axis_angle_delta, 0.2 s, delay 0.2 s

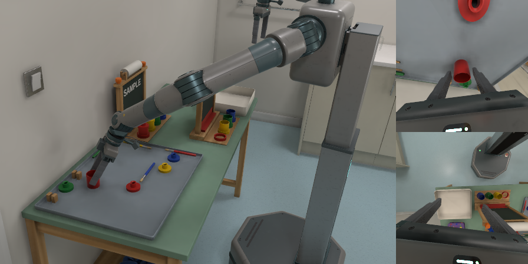R 424 -383 1190, 1 0 -100, 0 100 0, 128. L 688 647 808, 36 31 -88, -65 76 0, 66. Base. Camera -208 1606 1671, 38 -80 -46, -89 -46 6

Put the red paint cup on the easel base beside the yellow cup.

right position: 0.0 0.0 0.0; rotation: -0.29 -0.95 -0.12 0.1
left position: 0.0 -0.1 -0.3; rotation: 0.03 -0.89 -0.45 0.1; gripper: 6.3
base: 0.0 0.0 0.0
